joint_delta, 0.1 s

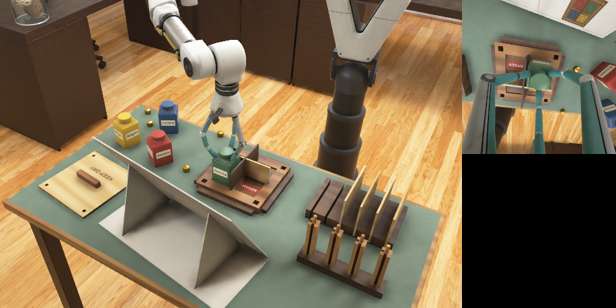R joints 69 65 -82 115 -104 84 -12, 399 -255 915, -1 -1 -100, -48 -88 2, 46, tips 0 -29 199, 26 15 199, -26 15 200. Torso joints 436. Base. Camera 1285 149 1691, -71 -32 -62, -41 91 0

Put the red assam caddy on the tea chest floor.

R520516516511525525492513t500493501i506503500m495504500 B500500500
